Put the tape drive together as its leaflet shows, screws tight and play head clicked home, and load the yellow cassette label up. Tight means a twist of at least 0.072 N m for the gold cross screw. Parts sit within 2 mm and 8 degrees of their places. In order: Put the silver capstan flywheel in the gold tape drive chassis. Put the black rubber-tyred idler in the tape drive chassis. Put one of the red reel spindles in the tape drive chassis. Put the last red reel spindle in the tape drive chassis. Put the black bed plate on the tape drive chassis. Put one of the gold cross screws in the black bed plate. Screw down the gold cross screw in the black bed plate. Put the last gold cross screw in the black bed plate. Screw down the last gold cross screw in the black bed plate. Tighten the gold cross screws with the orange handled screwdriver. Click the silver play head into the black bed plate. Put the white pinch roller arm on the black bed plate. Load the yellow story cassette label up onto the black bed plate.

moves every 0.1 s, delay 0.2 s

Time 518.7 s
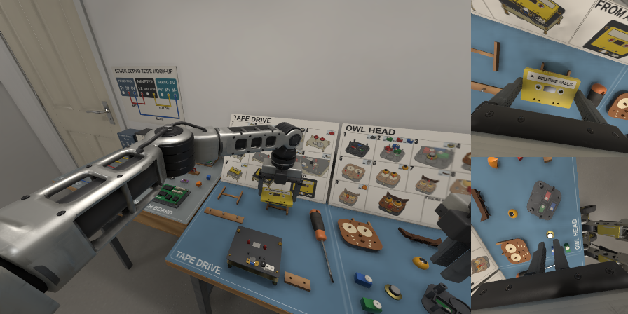C530 R597581287500600500468500405016e631535224 L536594346500600500596500473099e469535319

L488495452500502501500e479493503
L488497452499502500500
L488498452499502500500
L489498454499502500500
L490499458499502501500
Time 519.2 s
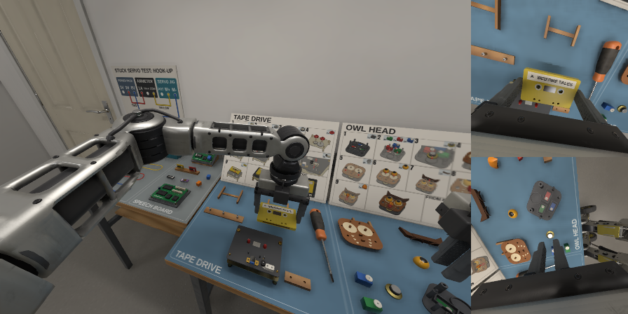C530 R597581287500600500468500405016e631534224 L530591320501600501595500470099e458531320

L493506472e499499500
L497512488
L500510497
hold
hold
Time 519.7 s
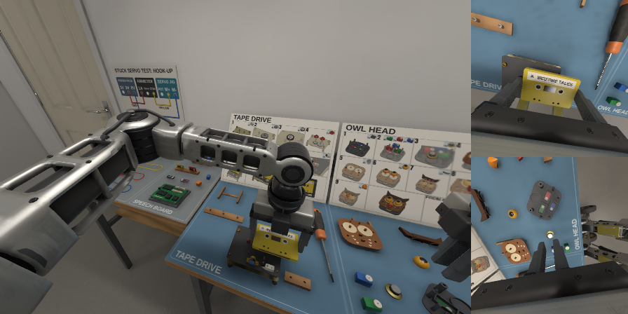C530 R597581287500600500468500405016e631534224 L527594308500600500595500468099e457531321

hold
L500500500
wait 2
L491500502
L481501504
L476501505500500499500
L476502504
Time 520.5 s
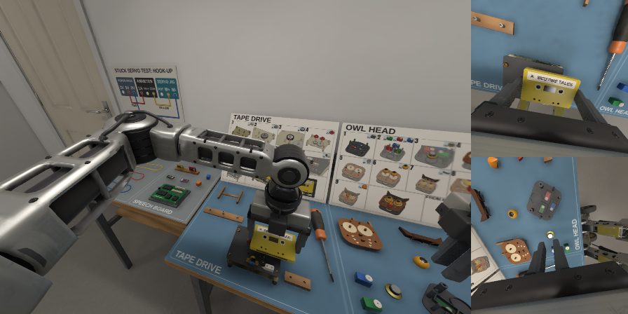C530 R597581287500600500468500405016e630534224 L523594308500600500595500468099e452532321

L484505503
L493508502
L499506501
L500502500
hold
